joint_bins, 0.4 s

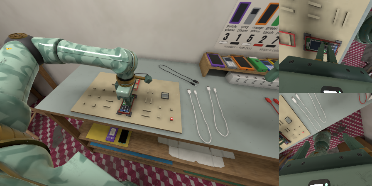R joints 143 38 -105 96 -98 121 -165, 470 -189 297, 0 0 -100, 0 -100 0, 110. L joints 105 56 -99 124 119 -100 25, 423 228 48, 0 -1 -100, -96 -28 0, 12. Torso joints 254. Base. Head 28 47. Camera 172 38 438, 60 32 -73, 47 -88 0

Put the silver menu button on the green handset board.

128 128 128 128 128 128 128 255 123 134 127 130 121 131 123 24 128 128 128 128 128 128
